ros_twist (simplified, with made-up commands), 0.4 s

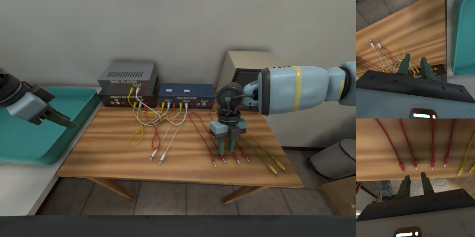R 407 -179 67, -41 -10 -91, 24 -97 0, 28. L 432 336 203, 21 -14 -97, 58 82 0, 28. Base. Head 0 49. Camera 202 0 480, 66 0 -75, 0 -100 0

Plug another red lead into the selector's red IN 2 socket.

right_twist: {linear: {x: 0.002, y: 0.001, z: -0.013}, angular: {x: 0.00, y: 0.01, z: -0.02}}
right_gripper: {position: 0.028}
left_twist: {linear: {x: 0.000, y: 0.000, z: 0.000}, angular: {x: 0.00, y: 0.00, z: 0.00}}
left_gripper: {position: 0.029}
cmd_vel: {linear: {x: 0.000, y: 0.000}, angular: {z: 0.000}}
head: {pan: 0.00, tilt: 0.00}
